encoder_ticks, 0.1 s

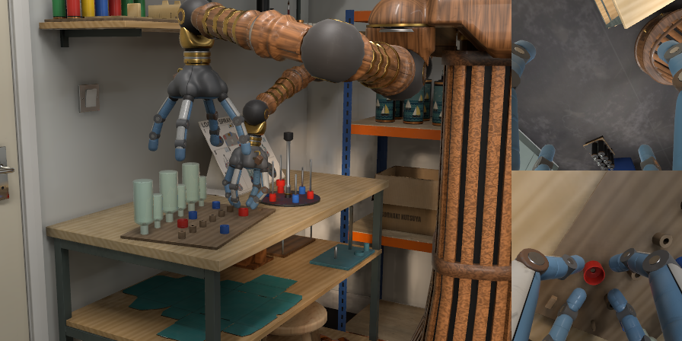R joints 47 91 -111 123 74 -63 93, 573 -129 873, 10 14 -98, 97 -25 6, 52, tips 0 -36 179, 36 0 179, 0 36 179, -35 0 179. L joints 84 96 -76 123 103 -99 130, 503 447 1135, 0 0 -100, 0 -100 0, 195, tips 0 110 179, 110 0 179, 0 -110 179, -110 0 179. Torso joints 317. Base. Camera -25 1847 1357, 27 -95 -18, -96 -27 0
2583,3079,790,3444,2895,1328,3110,52,0,-36,179,36,0,179,0,36,179,-35,0,179,3009,3136,1186,3451,3216,926,3533,195,0,110,179,110,0,179,0,-110,179,-110,0,179,317,0,0,2048

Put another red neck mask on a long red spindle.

2581,3064,776,3436,2874,1333,3111,43,0,-31,179,30,0,179,0,31,179,-29,0,179,3009,3136,1187,3451,3216,926,3533,195,0,110,179,110,0,179,0,-110,179,-110,0,179,317,0,0,2048
